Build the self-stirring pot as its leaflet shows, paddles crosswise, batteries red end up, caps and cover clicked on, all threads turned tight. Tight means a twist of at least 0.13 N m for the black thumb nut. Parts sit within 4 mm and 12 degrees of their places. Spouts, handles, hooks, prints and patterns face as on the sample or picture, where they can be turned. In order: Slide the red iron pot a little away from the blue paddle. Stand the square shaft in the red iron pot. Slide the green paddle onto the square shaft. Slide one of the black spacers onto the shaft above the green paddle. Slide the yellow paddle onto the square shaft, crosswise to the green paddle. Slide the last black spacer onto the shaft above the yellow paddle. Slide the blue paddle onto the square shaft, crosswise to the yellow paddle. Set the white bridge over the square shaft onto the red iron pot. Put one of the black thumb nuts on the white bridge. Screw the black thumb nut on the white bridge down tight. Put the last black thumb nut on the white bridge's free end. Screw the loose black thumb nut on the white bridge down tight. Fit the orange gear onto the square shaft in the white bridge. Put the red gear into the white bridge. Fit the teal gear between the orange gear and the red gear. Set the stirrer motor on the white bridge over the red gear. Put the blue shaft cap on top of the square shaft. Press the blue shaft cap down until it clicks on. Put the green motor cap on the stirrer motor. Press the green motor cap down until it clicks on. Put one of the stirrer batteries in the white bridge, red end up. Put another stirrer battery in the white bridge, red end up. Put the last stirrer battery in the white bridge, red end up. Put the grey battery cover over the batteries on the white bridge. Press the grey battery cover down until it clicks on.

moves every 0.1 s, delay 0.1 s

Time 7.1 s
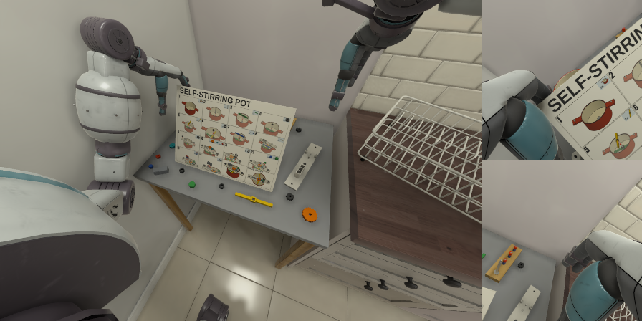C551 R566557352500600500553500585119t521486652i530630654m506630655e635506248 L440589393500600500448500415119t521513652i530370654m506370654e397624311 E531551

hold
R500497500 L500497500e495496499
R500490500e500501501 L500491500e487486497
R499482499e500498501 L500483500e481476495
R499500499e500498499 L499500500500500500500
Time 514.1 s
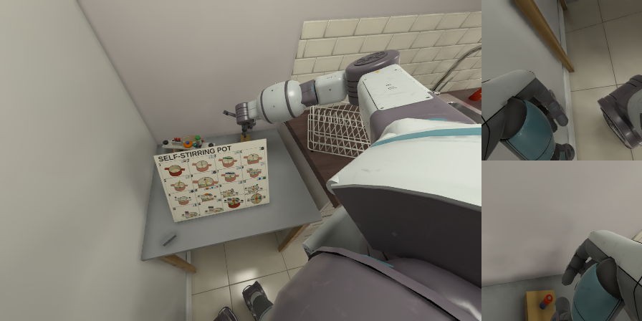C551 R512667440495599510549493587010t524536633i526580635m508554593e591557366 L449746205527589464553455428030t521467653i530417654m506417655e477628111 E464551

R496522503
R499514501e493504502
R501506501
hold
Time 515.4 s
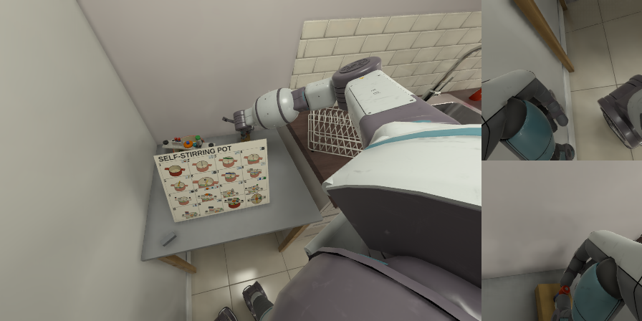C551 R510676441495599511549493587002t524541634i527573636m508554593e586561367 L449745204527589464553455428030t521467653i530417654m506417655e478627111 E464551

Rt500501498i500498498m500500499
Rt501504497i501496497m500500496
Rt501506497i501494497
R499499500i501495498m500500496
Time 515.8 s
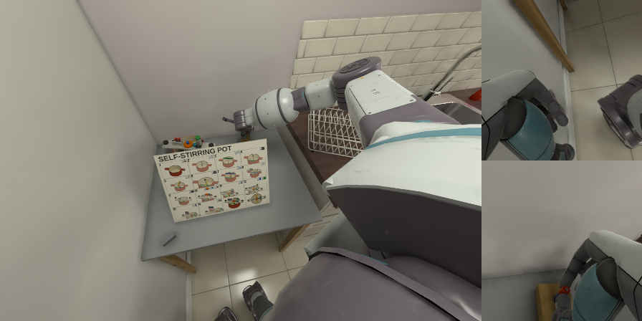C551 R511676441495599511549493587001t524541633i527571635m508554591e586561367 L449745204527589464553455428030t521467653i530417654m506417655e478627111 E464551

R499493500t501507498i501494498m500500496
R499486499m500500496
R498478496m500500496
R496474492m500500496
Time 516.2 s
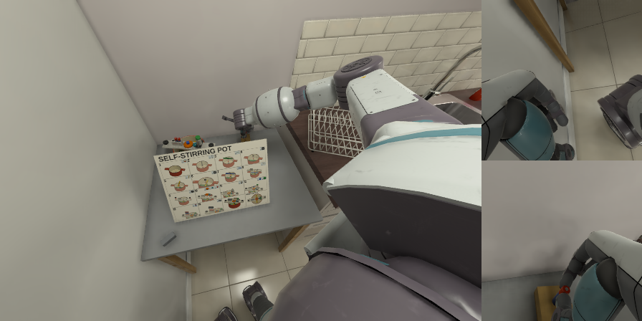C551 R510674441495599511549493587000t524542633i528570635m508554586e587560367 L449745204527589464553455428030t521467653i530417654m506417655e478627111 E464551

R491465488e508484499
R485460484500499500500m500500496e506482500
R474460482500497500500e499484502
R466466480499495499500e491489505
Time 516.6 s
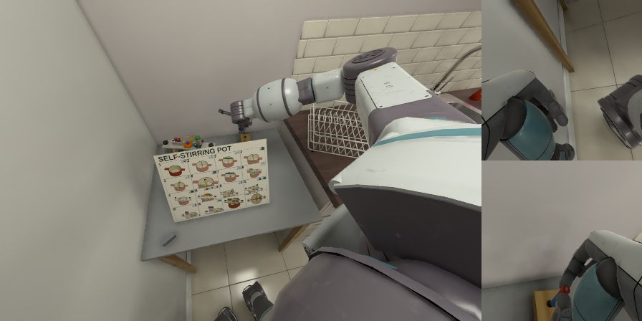C551 R506660437495599511548493587000t524542633i528570635m509554581e590555367 L449745205527589464553455428030t521467653i530417654m506417655e477627111 E464551

R456472482499494499500m500501499e481492508
R451479484500493500500e475494509
R448485486500491500500e470496509
R448489486500490500500e468497509
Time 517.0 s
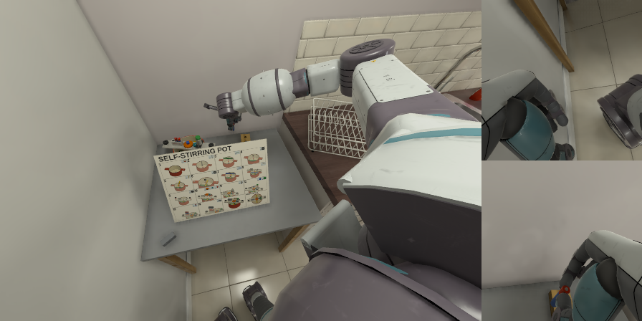C551 R490648429494599511541493591000t524542633i528570635m509555579e584551369 L449745204527589463553455428030t521467653i530417654m506417655e478627111 E464551

R447492486500490500500e466499509
R447493487500490500500e465500508
R447492488500490500500e465499506
R447492487500490501500e465498505
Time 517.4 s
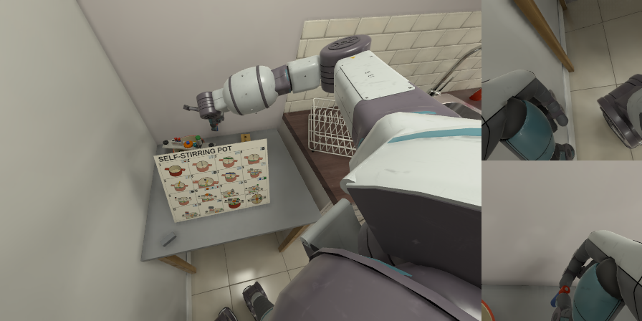C551 R468644423493599510528492596000t524542633i528570635m509555579e570550373 L449745204527589463553455428030t521467653i530417654m506417655e478627110 E464551

R447493486500490501500e464499504
R448493487500490500500e464500503
R447491488500490500500e462499502
R447492488500491501500e461499500
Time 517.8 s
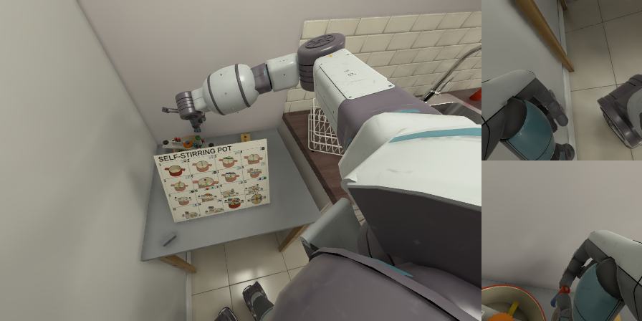C551 R446641418492599509514493599000t524542633i528570635m509555579e555550375 L449745204527589463553455428030t521467653i530417654m506417655e478627111 E464551

R447495487500492501500e459500499
R448496487500493501500e458501497
R454504488e460506496
R463511491501498500500e465510495
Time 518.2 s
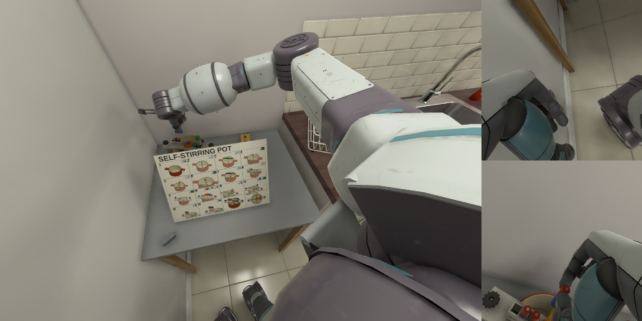C551 R423639413491599507502493600000t524542633i528570635m509555579e537549375 L449745204527589463553455428030t521467653i530417654m506417655e478627111 E464551

R479517495e478512496
R493517498e491510498
R500509501
R502504501500500501500
